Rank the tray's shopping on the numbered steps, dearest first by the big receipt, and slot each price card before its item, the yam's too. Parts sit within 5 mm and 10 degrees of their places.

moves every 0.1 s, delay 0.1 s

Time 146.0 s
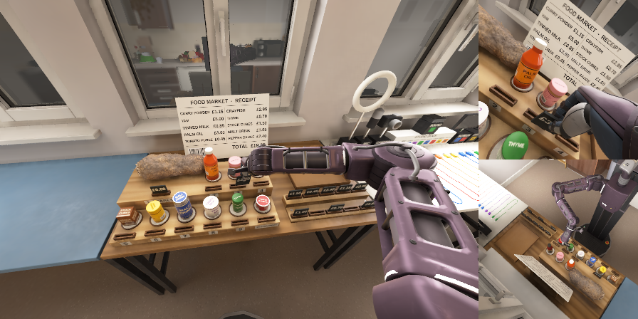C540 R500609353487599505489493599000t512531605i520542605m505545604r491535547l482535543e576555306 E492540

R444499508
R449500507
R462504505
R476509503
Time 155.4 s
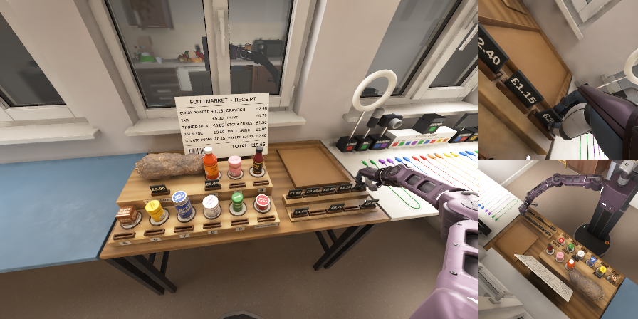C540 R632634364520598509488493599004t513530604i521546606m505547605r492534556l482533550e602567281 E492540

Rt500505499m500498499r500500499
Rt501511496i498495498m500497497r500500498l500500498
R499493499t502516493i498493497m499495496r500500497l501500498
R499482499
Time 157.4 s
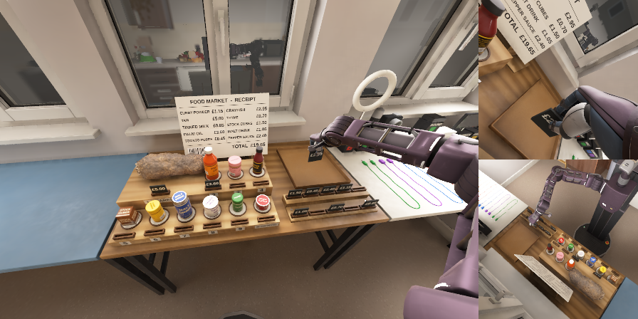C540 R572598374526596510487493599000t512532604i520544606m505545605r491535547l482535543e596543288 E492540

R441494496500499498500
R441493494500500498500
R442494491500500498500
R441495490500500498500e465488521
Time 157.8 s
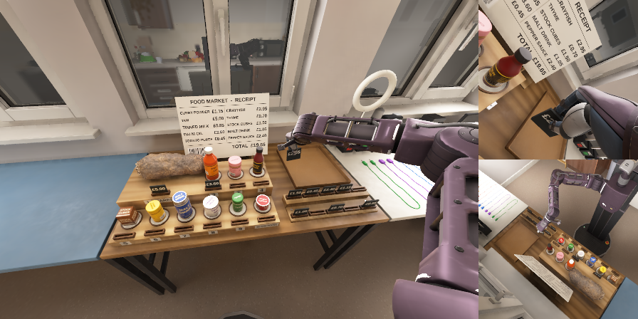C540 R549595373529595510487493599000t512532604i520544606m505545605r491535547l482535543e586540297 E492540

R441496488500500498500e460484520
R441497487501500497500
R442501484
R443505483500500498500e454492515
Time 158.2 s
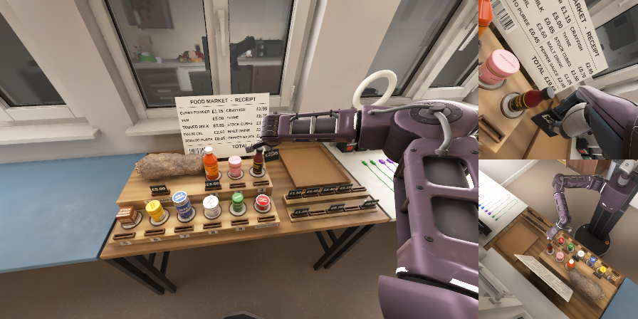C540 R526594369532594511487493599000t512532604i520544606m505545605r491535547l482535543e571535306 E492540

R445511482e448487512
R448516482500500499500e448492510
R455523483e452499508
R468530487e462508507
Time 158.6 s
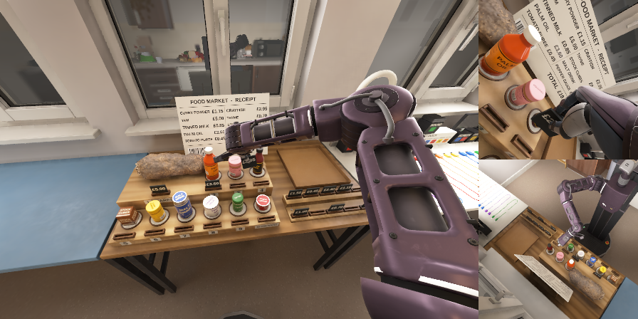C540 R505598362534593511487493599000t512532604i520544606m505545605r491535547l482535543e552531311 E492540

R481530492500500500500e474513506
R491526495
R497517498
hold
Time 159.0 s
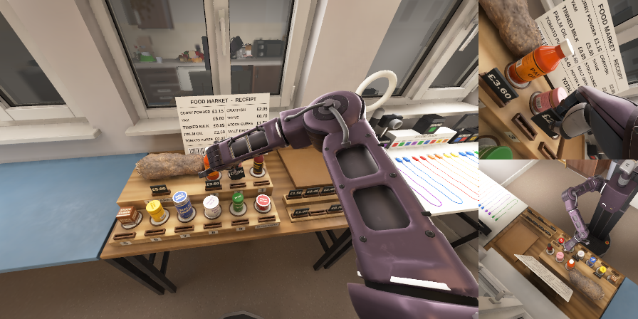C540 R496609359535593511487494599000t512532604i520544606m505545605r491535547l482535543e541535313 E492540

hold
R499499499
hold
hold
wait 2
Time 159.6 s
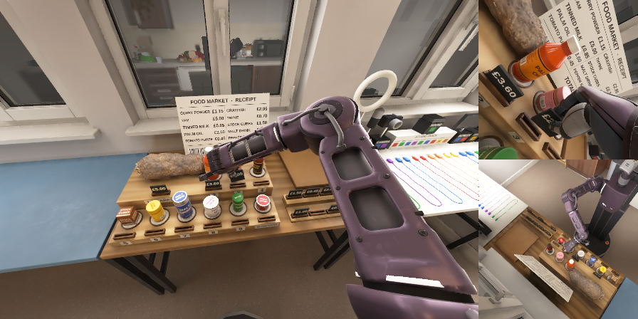C540 R496611359534593511487494599000t512532604i520544606m505545605r491535547l482535543e540537314 E492540

R500500498
hold
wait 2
R500503499503500501500
R501506498505500503500
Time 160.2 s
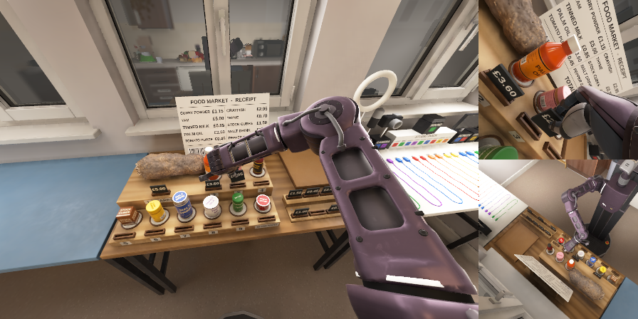C540 R496612359534593511487493599000t512532604i520544606m505545605r491535547l482535543e540537314 E492540

R502510497505500504500
R501511497503500503500
R500512498
R499510499501500500500
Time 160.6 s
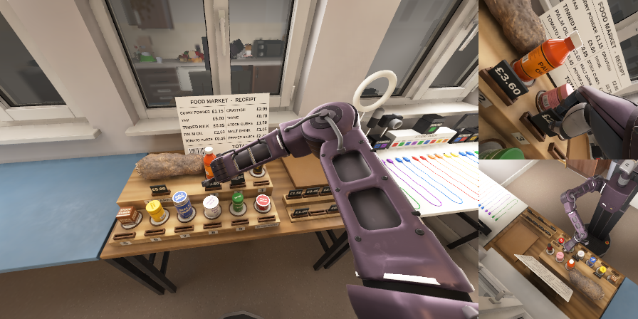C540 R496616359530594516487487598000t512532604i520544606m505545605r491535547l482535543e542539314 E492540

R497506499
R496503499500500501500
R499503499500500505500
R503504499499500510500e514503500
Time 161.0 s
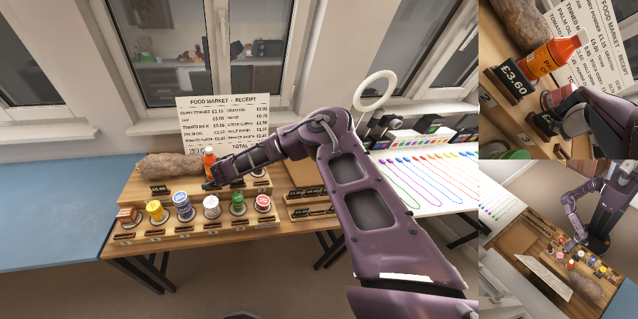C540 R496618359529594516487487598000t512532604i520544606m505545605r491535547l482535543e541542315 E492540

R505506499499500512500
R505505499499500510500
R503503499499500506500
hold
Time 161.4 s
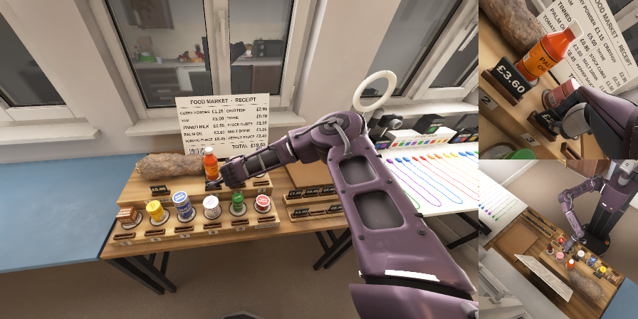C540 R497621359516597515489486598000t512532604i520544606m505545605r491535547l482535543e547544315 E492540

hold
hold
R499500499
Rt501508498i499495499m500497499
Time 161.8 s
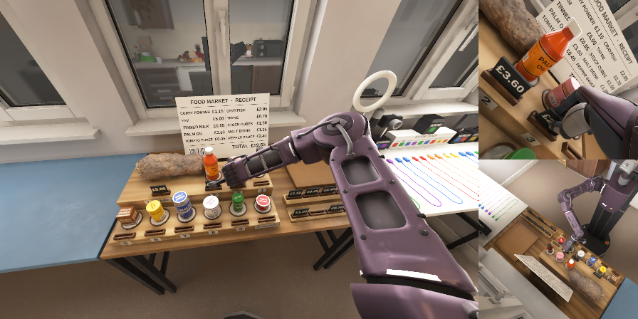C540 R497621359515598515489487599000t512532604i520544606m505545605r491535547l482535543e549544314 E492540

R499499499t500499500i500499500m500499500
R499498499t500498500i500502500m500502500
R499498499t500496500i500504500m500504500
R499492499t500496500i499508499m500506500r500500501l500500501
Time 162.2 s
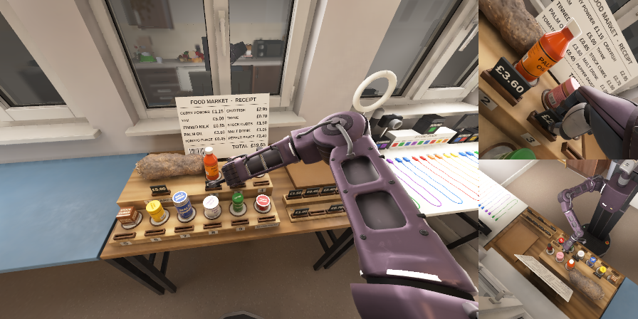C540 R497621359515598515489487599004t512529605i520544606m505546605r491535547l482535543e549544314 E492540

R499482499t501496500i500509499m500505500l500498504
R499468499t501499500i500508499r500499505l500499503
R500455499t500501500i501503500r500499504l501499505e506471492
R506449502e512466488
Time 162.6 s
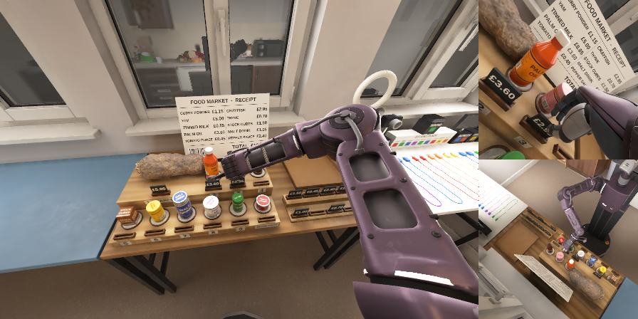C540 R497612359515598515489487599014t513526605i519553605m505551605r491534550l481534546e550540313 E492540

R517450507t500501500r500500502l501499503e520469486
R530461513t500496500i500503500m500505500r500500502e530479485
R543474517499500501500l500500501e539491485
R550488518499500502500r500500502l500500501e545509487
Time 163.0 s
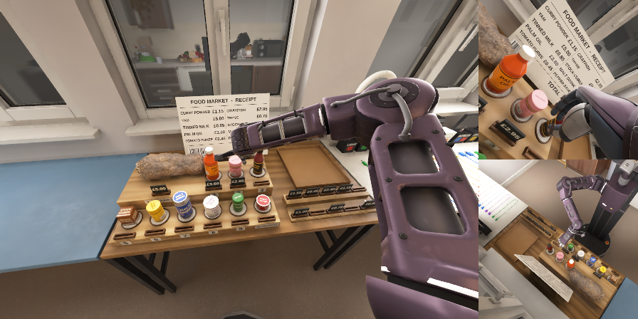C540 R506595363515598515489487599016t512525605i520554606m505554605r491534553l482533549e558528309 E492540

R555496518499500503500
R556504515499500503500
R555508511498499503500r500500501
R555511508498499503500e540522480
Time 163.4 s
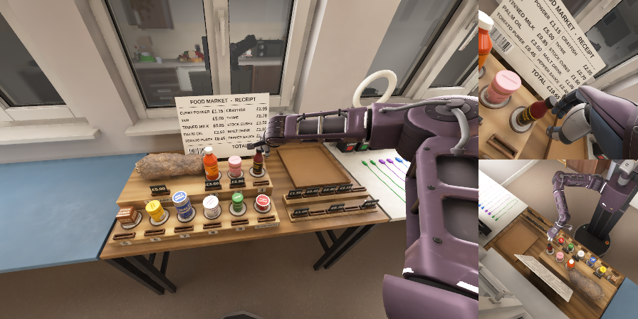C540 R527594369511599513489488599021t512523605i520556606m505556605r491534555l482533550e575532302 E492540

R557513505498499503500
R557515502499500503500
R556516498499500503500
R554517495499500503500
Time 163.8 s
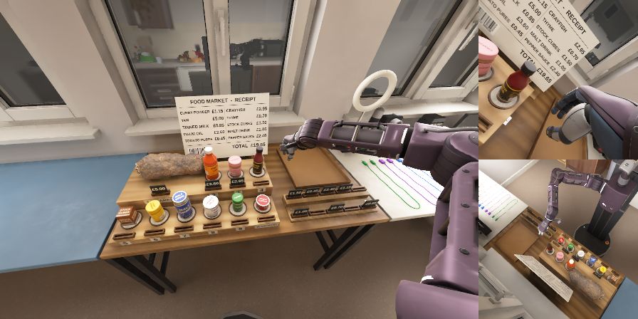C540 R550600371506599510489490599021t512523605i520556606m505556605r491534556l482533550e590540294 E492540

R554518492499499503500
R553519489499499503500
R553520487499499503500
R552522484498500502500
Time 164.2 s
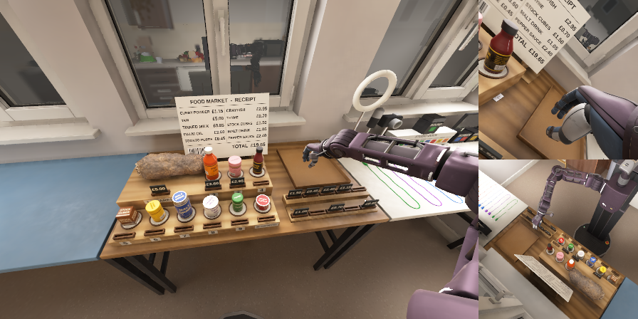C540 R571607368502600509488491599021t512523605i520556606m505556605r491534556l482533550e600547284 E492540

R549523482499500502500
R543525482499500501500
R536526484
R525525488
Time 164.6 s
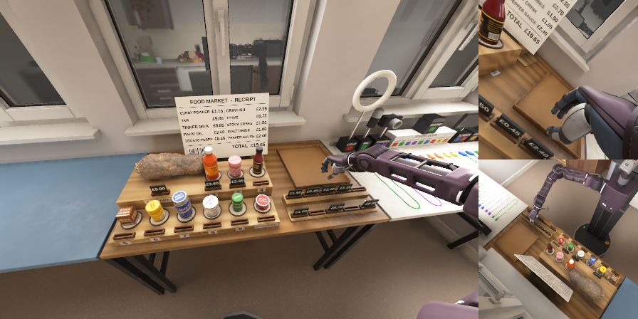C540 R590617362499600507488493599021t512523605i520556606m505556605r491534556l482533550e607553274 E492540

R513523493
R504516497
hold
R499501499
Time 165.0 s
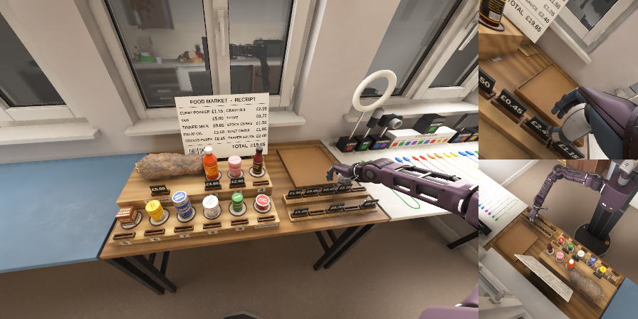C540 R595625359499600507488493599021t512523605i520556606m505556605r491534556l482533550e608556272 E492540

hold
hold
hold
hold
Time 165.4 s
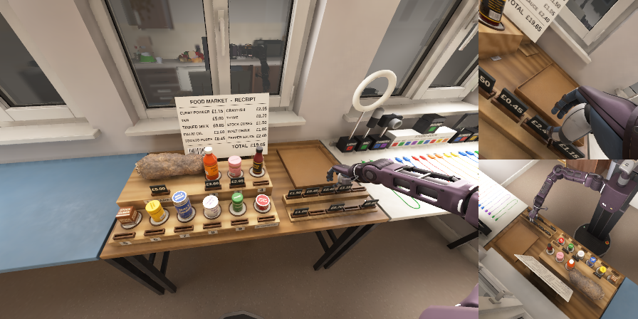C540 R595625359499600507488493599021t512523605i520556606m505556605r491534556l482533550e608556273 E492540

hold
hold
hold
R499501499
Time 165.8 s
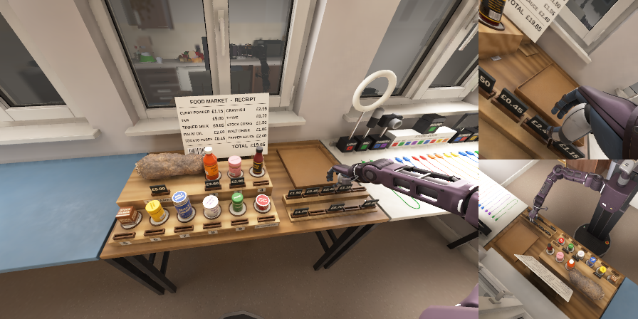C540 R595625359499600507488493599021t512523605i520556606m505556605r491534556l482533550e608556273 E492540

R498509499
R498518499t500505500i500493500m500495500
R498521500
R499518500t500505500i500493499m500495500
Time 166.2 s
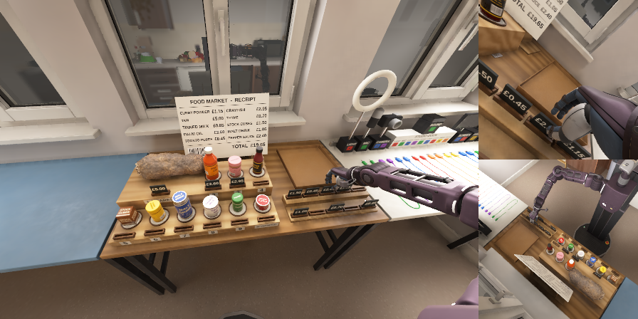C540 R595630359499600507488493599017t512525605i520553606m505554605r491534556l482533550e607557274 E492540

R499510499t500505500i500492499m500495500
Rt500505500m500495500
Rt500505500i500495500m500495500
Rt500501500i500499500m500495500
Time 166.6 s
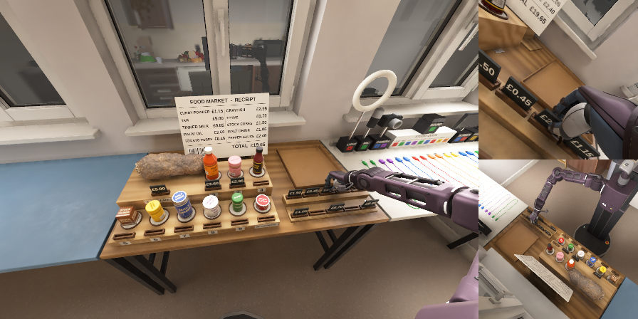C540 R595634359499600507488493599005t512530605i520545606m505548605r491534556l482533550e606558276 E492540

Rm500495500
Rt501506498i499496499m500499499
Rt501512496i498494498m500498498r500500498l500500499
R499494499t502518494i498492497m500496497l501500498
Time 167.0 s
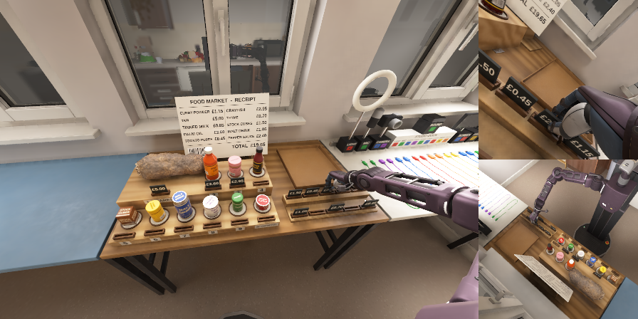C540 R595633359499600507488493599002t513530605i521545606m505545606r491534556l482533550e606558276 E492540

R499483499i497491496m500494496r500500497
R498471499l501500498
R498463499r500500498l501500498
R493463500t502515494r500500498
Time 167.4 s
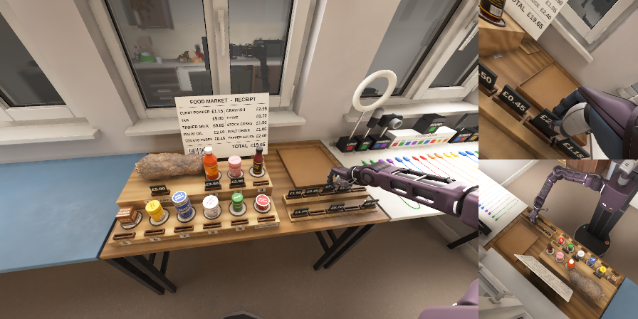C540 R595626359499600507488493599000t512532605i520544606m506546605r492534553l483533548e607557273 E492540

R483469500r500500498l500500498
R468476501500500501500
R455481502499500502500r500500498l500500498
R446485503499500504500
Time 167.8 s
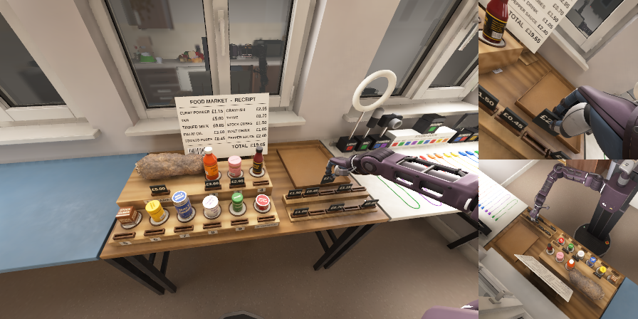C540 R587615360499600507488493599000t512532604i519544606m506546605r492534551l482533546e608554271 E492540

R442488503499499504500
R442490502500499505500r500501498l500501499
R442491502500500505500e487493521
R442493502499500505500e484492524
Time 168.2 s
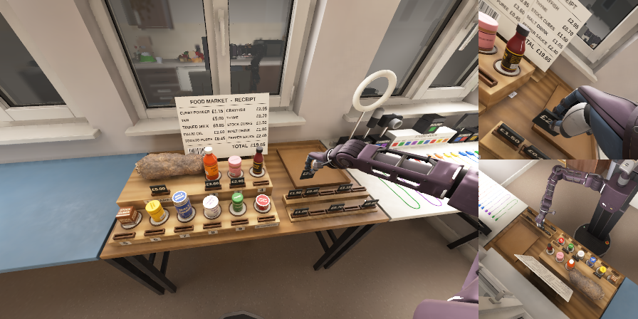C540 R565610361493600506488493599000t512532604i519544606m506546605r492534549l482533544e605553277 E492540

R442494502499500504500e481492526
R441495502499500504500
R442495502500500505500
R446497502500500504500
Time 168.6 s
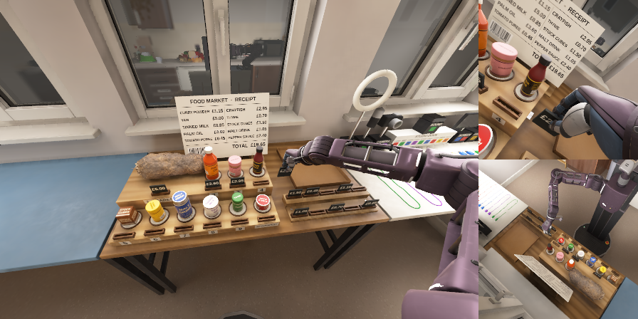C540 R542607362487599505489493599000t512532604i519544606m506546605r492534548l482534544e598549288 E492540

R453501501500500503500
R464505501
R478509500
R490509499
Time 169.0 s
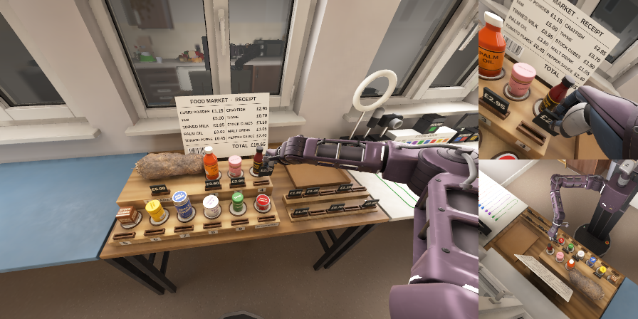C540 R525608363484599505489493599000t512532604i519544606m506546605r492534548l482534544e589550297 E492540

R497505499
R499501499
hold
hold
R499503498499502502500
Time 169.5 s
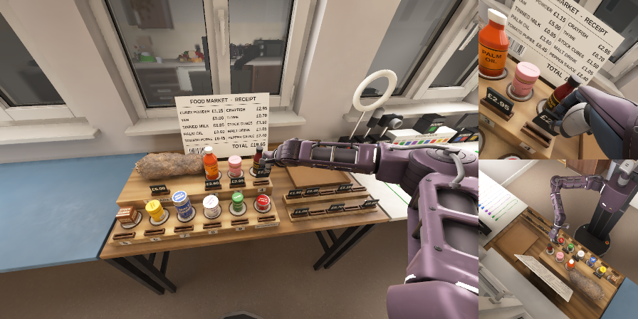C540 R524611363483599505489493599000t512532604i519544606m506546605r492534548l482534544e587552299 E492540

R498508498497503503500e499501501
R498511498497503503500
R499512499498502503500
R500512499
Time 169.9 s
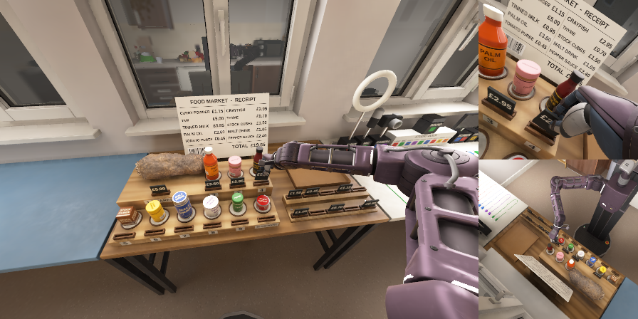C540 R523614362480598502492496600000t512532604i519544606m506546605r492534548l482534544e586553299 E492540

R500510499
R501506499
R502503499500501499500
R500503499500501494500
